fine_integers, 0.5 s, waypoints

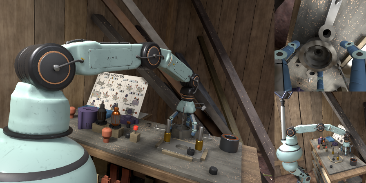R 539 -427 56, 1 0 -100, -93 36 -1, 122, tips 0 -69 147, 59 34 147, -60 34 146. Base. Camera -543 -317 422, 97 13 -18, 15 -98 9
53851,-42731,5632,-17743,25893,-80,12163,0,-6929,14710,5912,3404,14710,-5981,3426,14646,0,0,0

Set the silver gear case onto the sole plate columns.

53788,-42726,5586,-17747,25893,-67,9564,0,-5628,14705,4813,2790,14698,-4643,2692,14653,-2,1,0
